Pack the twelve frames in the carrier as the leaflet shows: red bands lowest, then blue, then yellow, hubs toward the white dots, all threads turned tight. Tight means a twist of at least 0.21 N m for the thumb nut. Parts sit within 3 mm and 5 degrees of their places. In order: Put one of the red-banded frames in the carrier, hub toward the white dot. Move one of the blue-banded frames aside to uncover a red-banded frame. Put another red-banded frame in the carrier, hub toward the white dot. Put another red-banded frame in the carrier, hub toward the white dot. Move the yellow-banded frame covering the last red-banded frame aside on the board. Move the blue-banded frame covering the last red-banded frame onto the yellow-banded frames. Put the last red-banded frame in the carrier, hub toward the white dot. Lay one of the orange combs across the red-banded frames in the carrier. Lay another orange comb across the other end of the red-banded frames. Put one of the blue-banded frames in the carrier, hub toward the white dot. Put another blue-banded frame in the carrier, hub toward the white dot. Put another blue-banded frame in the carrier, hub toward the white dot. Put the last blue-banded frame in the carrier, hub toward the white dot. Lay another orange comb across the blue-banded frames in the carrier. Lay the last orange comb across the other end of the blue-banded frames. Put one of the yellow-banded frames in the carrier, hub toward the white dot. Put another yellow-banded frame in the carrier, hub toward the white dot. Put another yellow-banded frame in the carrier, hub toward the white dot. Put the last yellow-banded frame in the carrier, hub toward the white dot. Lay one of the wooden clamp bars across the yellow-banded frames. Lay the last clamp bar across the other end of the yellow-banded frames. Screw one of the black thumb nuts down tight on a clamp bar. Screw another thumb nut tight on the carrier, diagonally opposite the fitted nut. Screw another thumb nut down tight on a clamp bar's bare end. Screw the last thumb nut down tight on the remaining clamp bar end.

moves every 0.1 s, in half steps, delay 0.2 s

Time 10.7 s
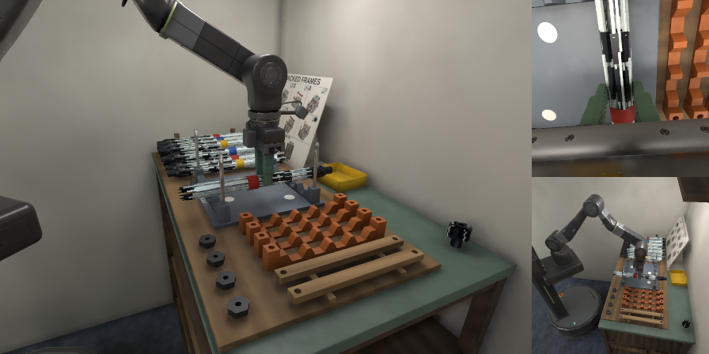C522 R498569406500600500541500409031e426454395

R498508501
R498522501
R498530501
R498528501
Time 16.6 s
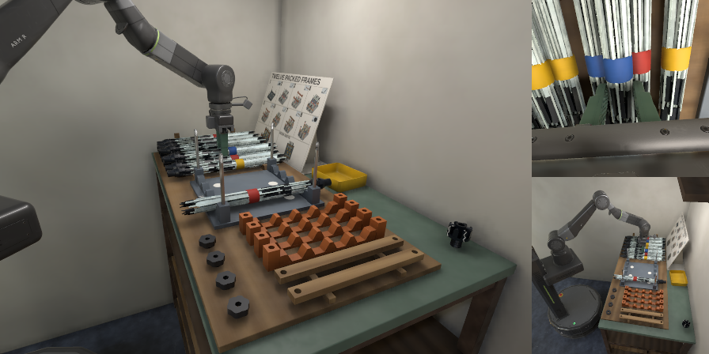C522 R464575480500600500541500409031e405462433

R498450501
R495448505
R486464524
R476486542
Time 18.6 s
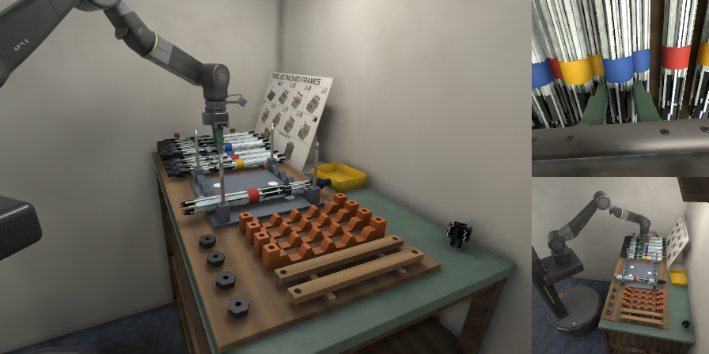C522 R459574490500600500541500409031e402465438

R498498501
hold
R498498499500500500510
R498498499500500500506
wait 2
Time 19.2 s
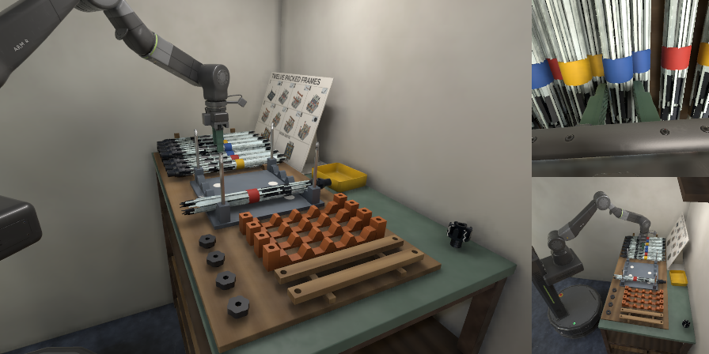C522 R459574490500600500541500409031e402465438

hold
hold
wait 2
R500482500
R498464501
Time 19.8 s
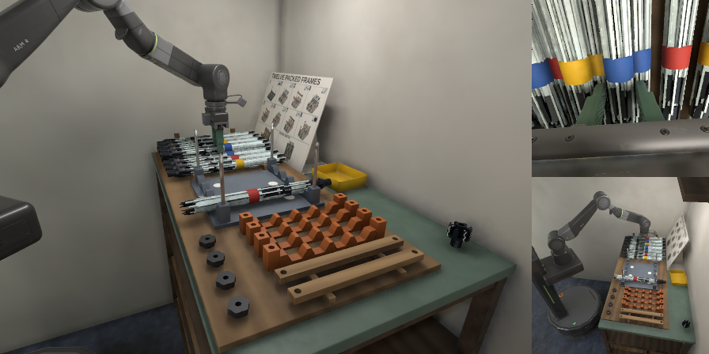C522 R459574490500600500541500409037e401465438

R498444499
R496438501
R490452517
R480478540
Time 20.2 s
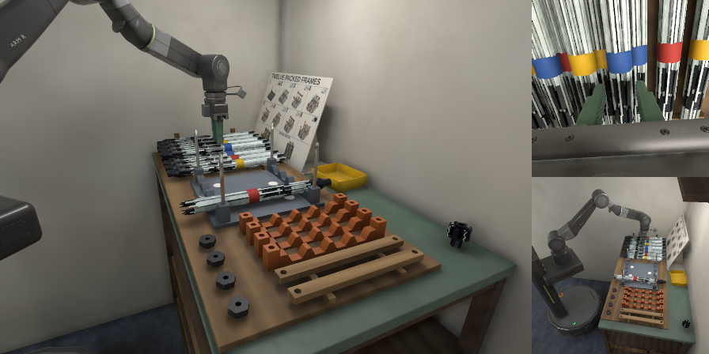C522 R459564491500600500541500409037e400460435

R467494571
R456498592
R452498601
R455498597
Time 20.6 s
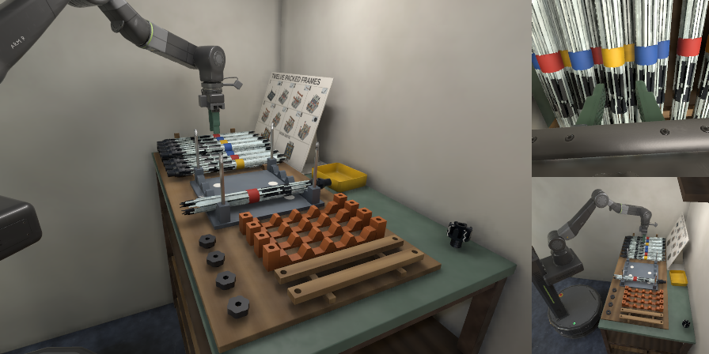C522 R453561505500600500541500409037e396465442

R463500574
R475504548
R489512521
R495520505
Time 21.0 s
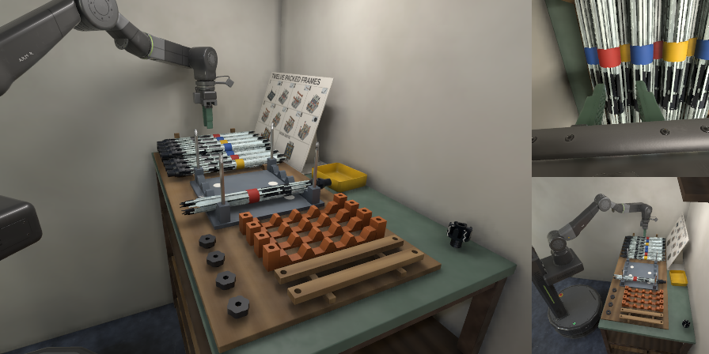C522 R445562522500600500541500409037e392476451

R499514498
R499504498
hold
hold
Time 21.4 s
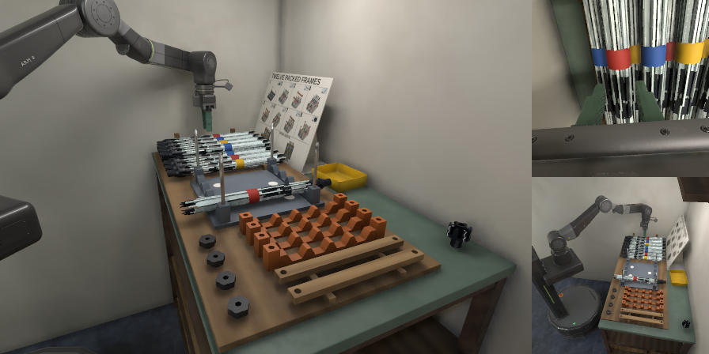C522 R445565523500600500541500409037e392478452

R500508500
R500520500
R500530500
R499532498
R499528498
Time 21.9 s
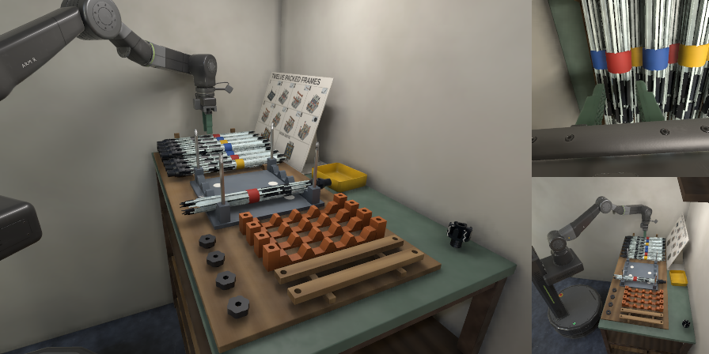C522 R445569523500600500541500409037e392480453

R499522498
R499514498
R498506499
hold
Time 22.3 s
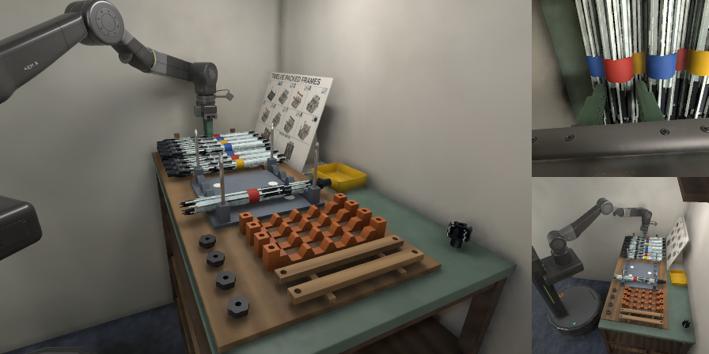C522 R445574523500600500541500409037e393483454

hold
R499498498500500500463
hold
hold
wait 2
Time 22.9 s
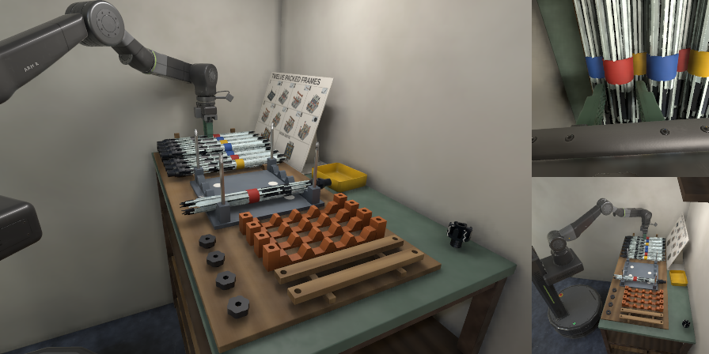C522 R445575523500600500541500409032e393483454

hold
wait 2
R498482499
R498460499
R499428496
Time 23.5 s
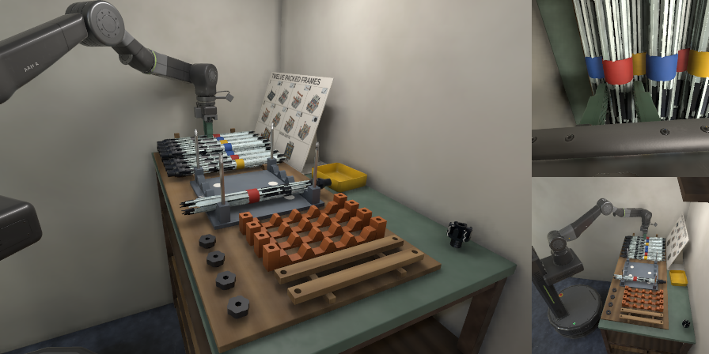C522 R445574523500600500541500409031e393482453

R504404491
R513390472
R521390447
R534404417
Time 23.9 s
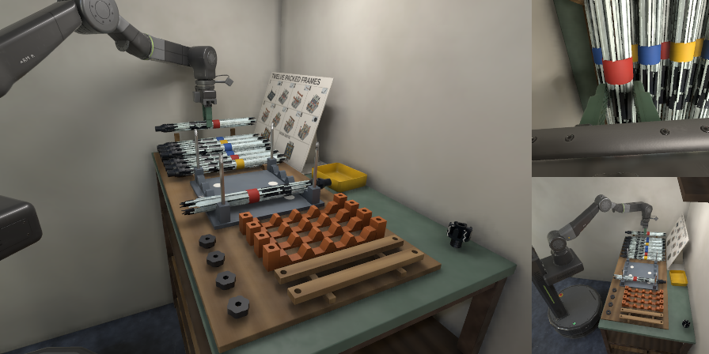C522 R447555520500600500541500409031e392472449

R545424395
R550456383
R552482381
R553494379
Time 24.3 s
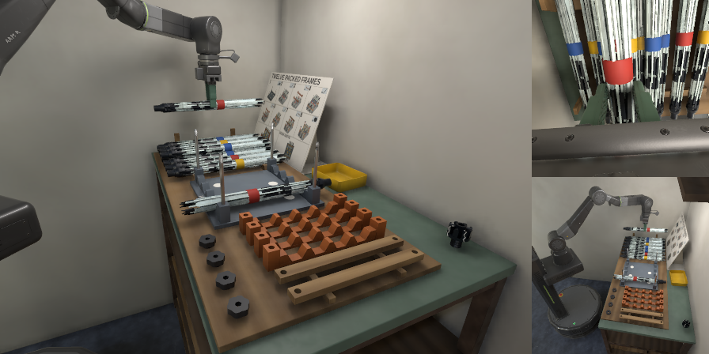C522 R456539499500600501541500409031e394454434

R553496379
R553498379
R553498379
R553496379
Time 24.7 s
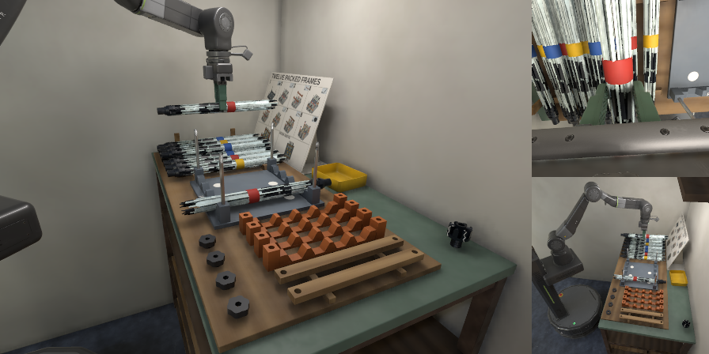C522 R468539473500600500541500409031e399445420

R551498379
R551498379
R551502379
R552518381
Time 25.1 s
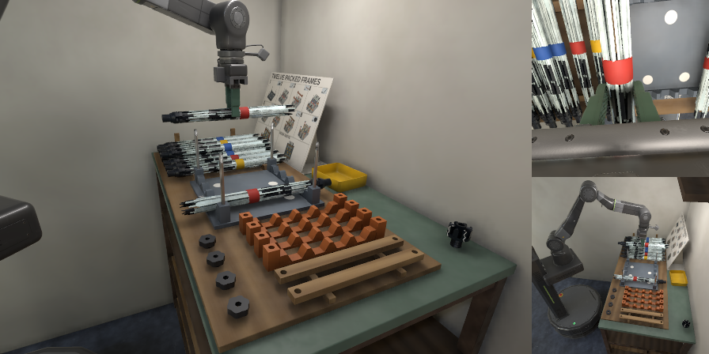C522 R480539446500600500541500409031e405441408

R549540386
R539570405
R529592430
R516600459
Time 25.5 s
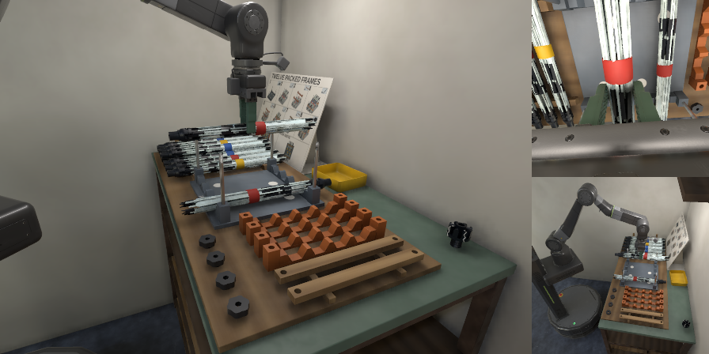C522 R491548422500600501541501409031e413443399

R505592480
R498568494
R498540499
R498516501
